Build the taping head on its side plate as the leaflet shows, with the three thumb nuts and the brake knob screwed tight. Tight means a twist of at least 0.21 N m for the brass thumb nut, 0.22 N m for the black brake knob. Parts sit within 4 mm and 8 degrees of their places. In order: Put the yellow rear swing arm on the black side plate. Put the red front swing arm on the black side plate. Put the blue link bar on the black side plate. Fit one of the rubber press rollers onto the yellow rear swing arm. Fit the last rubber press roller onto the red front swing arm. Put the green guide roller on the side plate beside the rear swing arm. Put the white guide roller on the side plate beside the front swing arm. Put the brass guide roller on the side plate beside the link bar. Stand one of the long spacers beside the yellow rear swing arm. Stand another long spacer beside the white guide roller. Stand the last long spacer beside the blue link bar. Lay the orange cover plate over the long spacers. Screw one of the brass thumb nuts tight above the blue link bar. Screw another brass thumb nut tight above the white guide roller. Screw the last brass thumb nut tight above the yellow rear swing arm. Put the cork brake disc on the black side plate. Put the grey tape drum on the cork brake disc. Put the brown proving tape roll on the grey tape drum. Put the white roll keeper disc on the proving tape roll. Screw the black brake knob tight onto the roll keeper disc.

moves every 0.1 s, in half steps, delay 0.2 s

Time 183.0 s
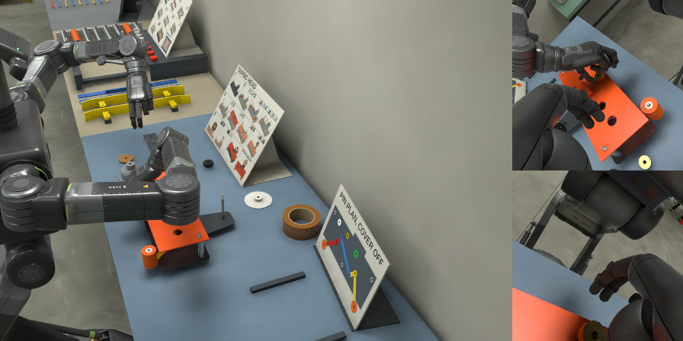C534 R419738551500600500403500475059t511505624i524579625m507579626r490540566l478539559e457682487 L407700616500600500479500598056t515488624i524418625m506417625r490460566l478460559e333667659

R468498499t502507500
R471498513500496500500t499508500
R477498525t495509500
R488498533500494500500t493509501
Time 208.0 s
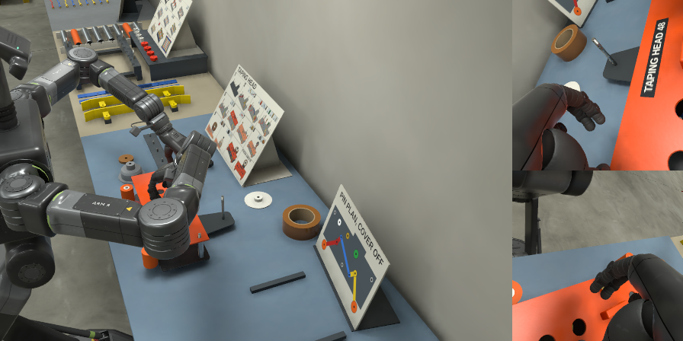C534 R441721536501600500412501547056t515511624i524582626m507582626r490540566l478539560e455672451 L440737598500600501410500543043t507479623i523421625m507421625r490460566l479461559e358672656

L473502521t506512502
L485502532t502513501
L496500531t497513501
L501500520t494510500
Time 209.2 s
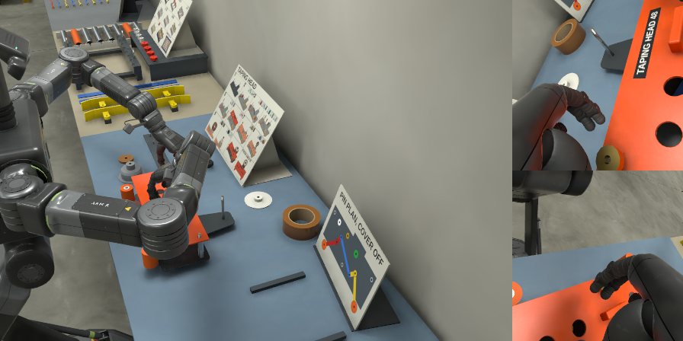C534 R440720536501600500412501547056t515511624i524582626m507582626r490540566l478539560e455672451 L435738603500600500410500543056t514492624i523421625m507421625r490460566l479461559e350673658

L528498481t501492500e534492491
L517498471t503492500
L501494463t505493500
L486498460t507495500
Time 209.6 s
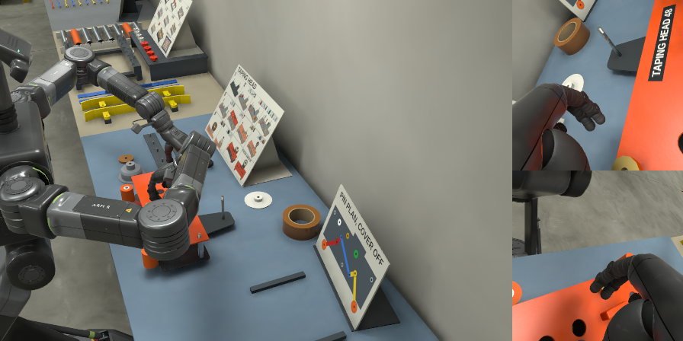C534 R441721536501600500412501547056t515511624i524582626m507582626r490540566l478539560e455673451 L441738603500600500410500543052t509488624i523421625m507421625r490460566l479461559e355672656

L474498468t508499501
L465500480t509503501
L464502501t507507501
L467502515t504509501
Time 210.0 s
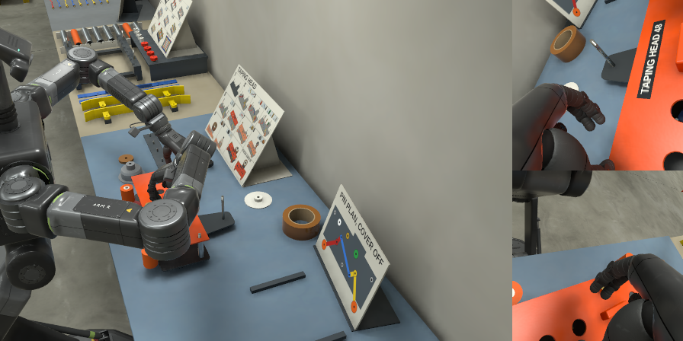C534 R441721535501600500412501547056t515511624i524582626m507582626r490540566l478539560e455673451 L439737597500600500410500543041t514477624i523421625m507421625r490460566l479461559e358672656

L481502528t500510501
L494500532t497508500
L509500534t494507500
L522498529t493505500
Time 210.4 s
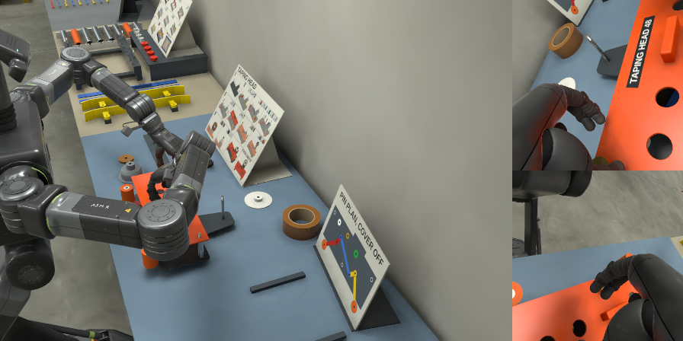C534 R440720535501600500412501547056t515511624i524582626m507582626r490540566l478539560e455673451 L434738599500600500410500543048t523484625i523421625m507421625r490460566l479461559e352673657

L531498516t492500500
L534498500t491495500
L529498483t493491500e532490492
L520496469t496489500
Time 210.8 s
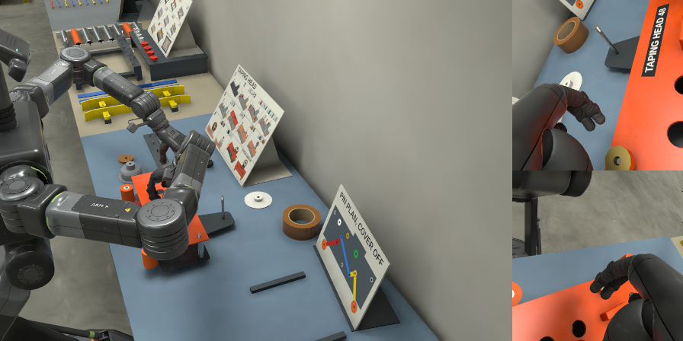C534 R440720536501600500412501547056t515511624i524582626m507582626r490540566l478539560e455673451 L437738604500600500410500543060t517496624i523421625m507421625r490460566l479461559e352673657

L505496461t501488500
L489496461t505489500
L474498468t509492500
L464500478t510499500
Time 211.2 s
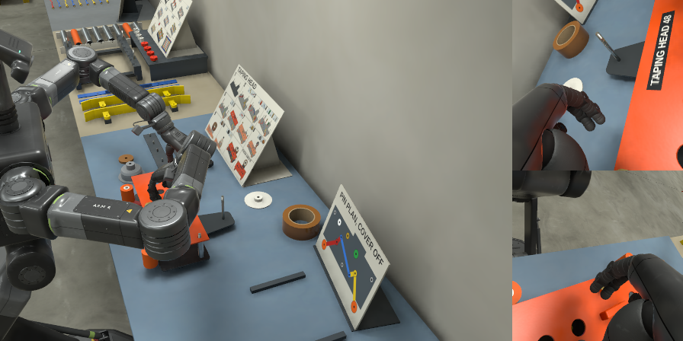C534 R441721536501600500412501547056t515511624i524582626m507582626r490540566l478539560e455673451 L441738600500600501410500543049t505485624i523421625m507421625r490460566l479461559e357672656

L462500497t510505501
L466502513t507509501
L479502529t504512502
L492502536t499513501
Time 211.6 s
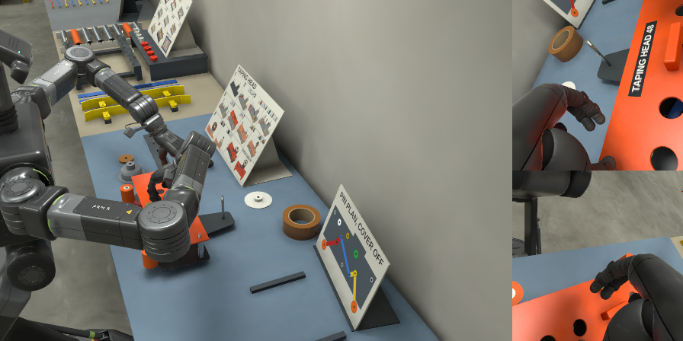C534 R441720535501600500412501547056t515511624i524582626m507582626r490540566l478539560e455673451 L436737596500600500410500543039t518475623i523421625m507421625r490460566l479461559e355672656

L508502537t496512501
L522502529t494508500
L532500517t493502500
L535498502t492497500
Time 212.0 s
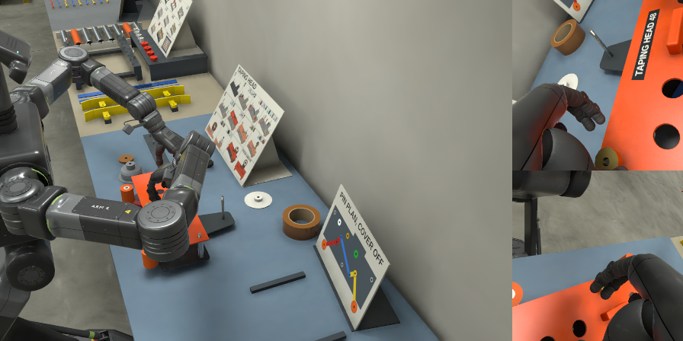C534 R440720535501600500412501547056t515511624i524582626m507582626r490540566l478539560e455673451 L434738602500600500410500543056t524492624i523421625m507421625r490460566l479461559e351672657

L532498483t491492500
L524496467t494489500
L507496458t498487500e527492491
L490496455t504488501
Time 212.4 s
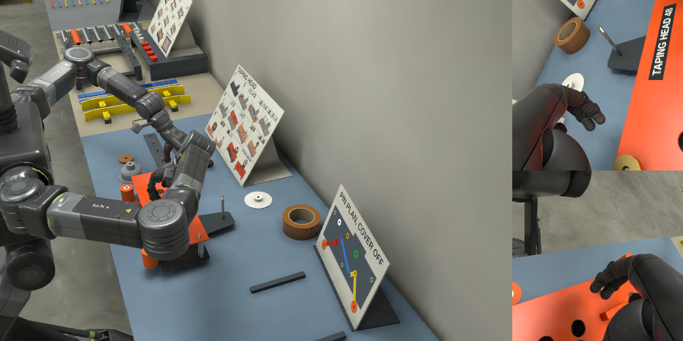C534 R440721536501600500412501547056t515511624i524582626m507582626r490540566l478539560e455673451 L440738603500600500410500543060t511496624i523421625m507421625r490460566l479461559e355673657

L472498463t507491501
L458504477t509497501
L456502498t509503501
L464500517t507507501
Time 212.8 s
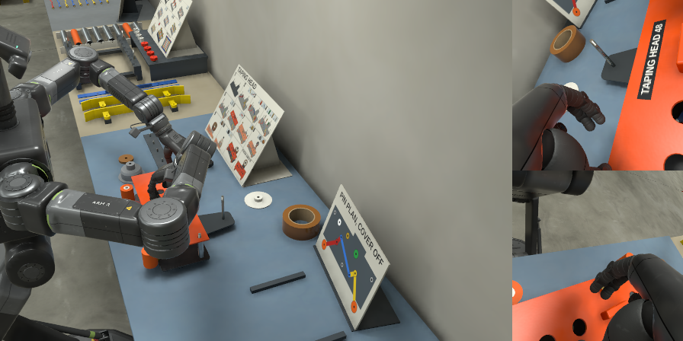C534 R441721535501600500412501547056t515511624i524582626m507582626r490540566l478539560e455672451 L439738596500600501410500544042t509478624i523421625m507421625r490460566l479461559e358671655

L476502533t504509501
L492500540t500509501
L511500539t496508500
L526498532t493507500
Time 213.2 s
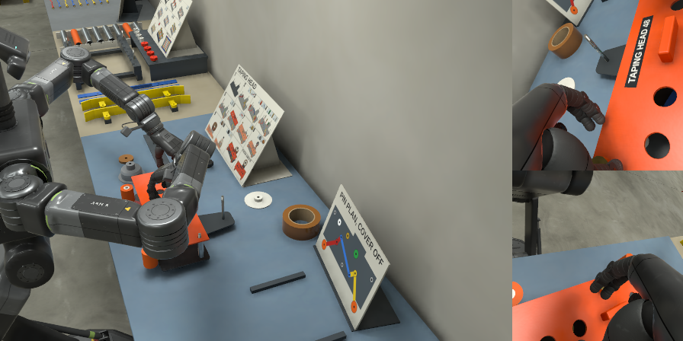C534 R440720535501600500412501547056t515511624i524582626m507582626r490540566l478539560e455672451 L433738599500600500410500543045t523482625i523421625m507421625r490460566l479461559e352672657

L537498519t492504500
L538498500t491497499
L533498481t493493499
L522496464t495491500e536492490
